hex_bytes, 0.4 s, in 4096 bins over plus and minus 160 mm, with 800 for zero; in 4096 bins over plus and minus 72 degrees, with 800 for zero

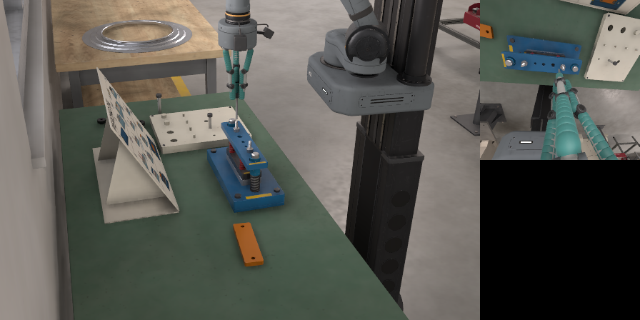R -5 630 1508, -1 100 0, -92 -1 40, 12. Base. Camera 879, 0 48 88, 100 -1 0

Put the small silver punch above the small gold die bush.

A695AC937806800788EFF800800800
